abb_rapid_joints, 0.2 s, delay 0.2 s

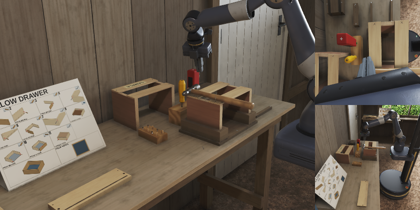R joints -17 35 69 -19 78 97, 559 79 264, 8 -31 -95, -97 -25 0, 2. Torso joints 512. Base. Camera -401 1343 714, 65 -67 -36, -73 -68 -3
MoveAbsJ [-17.0,34.7,68.9,-18.9,77.8,96.5], vmax, fine, tool0;
g_MoveTo 2.0;
Set_torso [512.4];
Set_base [0.0,0.0,0.0];

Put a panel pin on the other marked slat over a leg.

MoveAbsJ [-24.3,38.8,66.2,-15.7,82.4,116.4], vmax, fine, tool0;
g_MoveTo 0.3;
Set_base [0.0,0.1,0.0];
